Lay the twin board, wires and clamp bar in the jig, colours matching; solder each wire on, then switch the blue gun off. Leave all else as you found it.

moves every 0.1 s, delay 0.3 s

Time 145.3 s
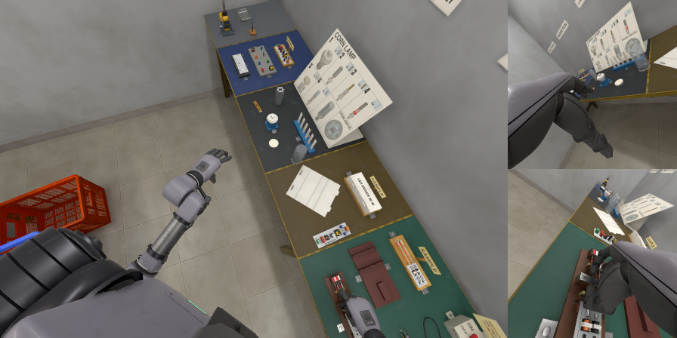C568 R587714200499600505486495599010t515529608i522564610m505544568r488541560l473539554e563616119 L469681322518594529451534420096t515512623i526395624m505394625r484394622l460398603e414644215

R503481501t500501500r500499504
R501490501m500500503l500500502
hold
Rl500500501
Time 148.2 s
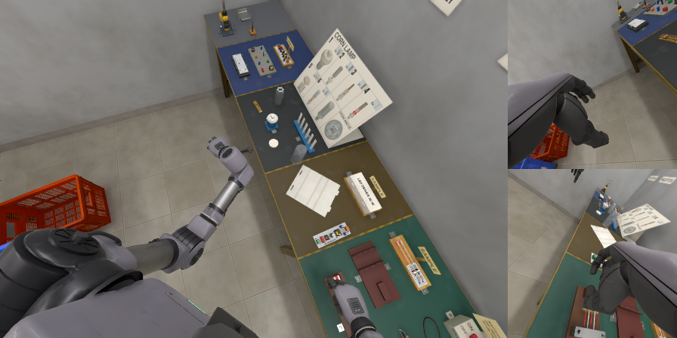C568 R572697213500600505486495599010t515529609i522564610m505544574r489540566l473538559e548621118 L468697350490598514556517419072t515496624i524410625m505410625r485410622l463409609e452651249

L501500499 B494484498
B492479498
B491476498
B489471497
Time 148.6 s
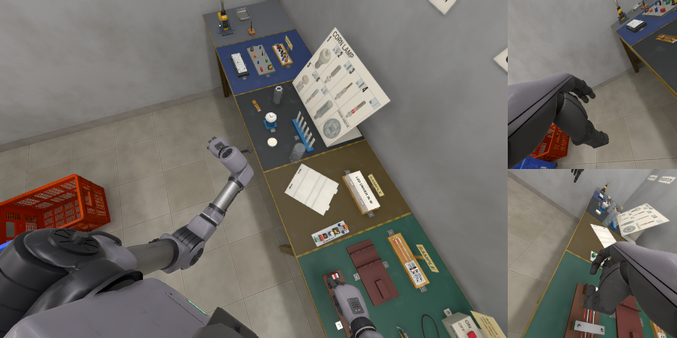C569 R575701213500600505486495599010t515529609i522564610m505544574r489540566l473538559e550624118 L470700350490598514556517419072t515496624i524410625m505410625r485410622l463409609e454654249

B487467496
B486463496
B484459496
B483455496
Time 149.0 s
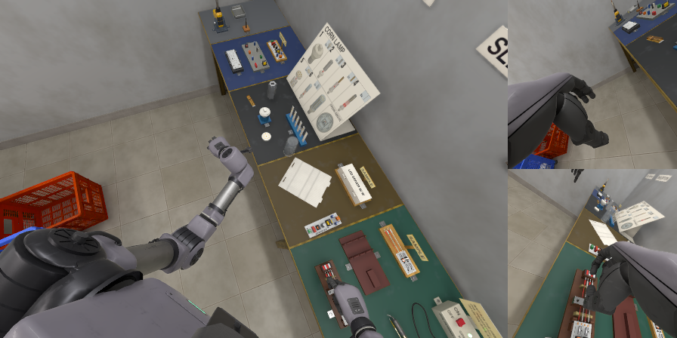C569 R570697210500600505487495599010t515529609i522564610m505544574r489540566l473538559e544621117 L467696349490598514555517418072t515496624i524410625m505410625r485410622l463409609e449651249

B481451495
B480448494
B479445494
B478442494
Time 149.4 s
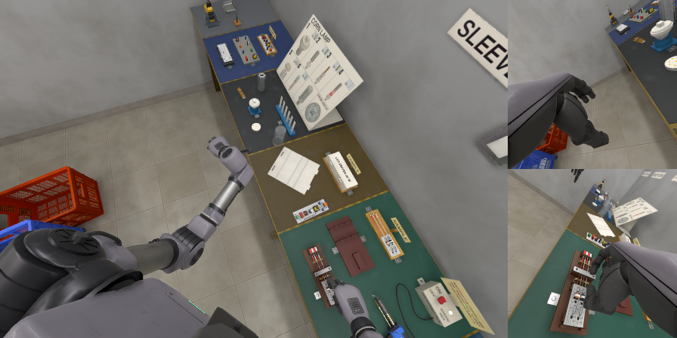C568 R569697210500600505486495599010t515529609i522564610m505544574r489540566l473538559e543621117 L465696347490598514556517419072t515496624i524410625m505410625r485410622l463409609e448651248

B477439494
B475437493
B475436493
B474433493
